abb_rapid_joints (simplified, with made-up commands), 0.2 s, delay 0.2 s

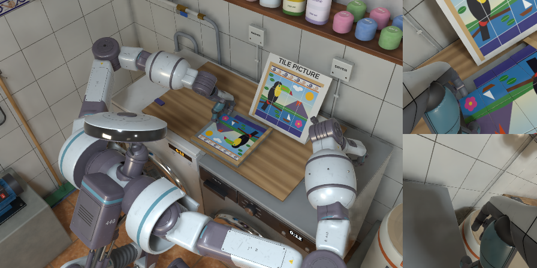R joints 148 77 -99 114 64 -90 73, 701 -496 145, 0 1 -100, 77 -64 -1, 37, tips 22 19 142, 23 98 144, 9 55 93. L joints 144 43 -105 119 73 -76 81, 689 85 45, -18 -1 -98, -98 -3 18, 38, tips 22 -19 142, 22 -100 144, 9 -54 93. Torso joints 283. Base. Camera -248 -791 1314, 46 51 -73, 68 -73 -8
T_ROB_R: MoveAbsJ [148.0,77.5,-98.6,113.7,64.1,-89.7,73.3], v10, fine, tool0;
T_ROB_R: g_MoveTo 37.0;
T_ROB_R: Set_thumb [22.4,18.7,142.3];
T_ROB_R: Set_index [22.6,97.8,144.1];
T_ROB_R: Set_middle [8.7,54.5,93.0];
T_ROB_L: MoveAbsJ [143.5,43.4,-104.8,119.2,73.3,-75.7,81.0], v10, fine, tool0;
T_ROB_L: g_MoveTo 38.3;
T_ROB_L: Set_thumb [22.5,-18.6,142.4];
T_ROB_L: Set_index [22.2,-100.2,144.0];
T_ROB_L: Set_middle [8.7,-54.4,92.7];
Set_torso [283.1];
Set_base [0.0,0.0,0.0];

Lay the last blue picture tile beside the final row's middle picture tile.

T_ROB_R: g_MoveTo 37.4;
T_ROB_R: Set_thumb [21.6,18.3,142.6];
T_ROB_R: Set_index [22.6,97.2,144.1];
T_ROB_R: Set_middle [8.7,54.5,92.4];
T_ROB_L: MoveAbsJ [143.4,43.1,-104.6,118.3,73.7,-75.6,80.2], v20, fine, tool0;
T_ROB_L: g_MoveTo 39.1;
T_ROB_L: Set_thumb [21.4,-16.6,147.4];
T_ROB_L: Set_index [22.2,-96.1,150.0];
T_ROB_L: Set_middle [8.7,-54.5,92.8];
Set_base [-0.1,0.0,0.0];
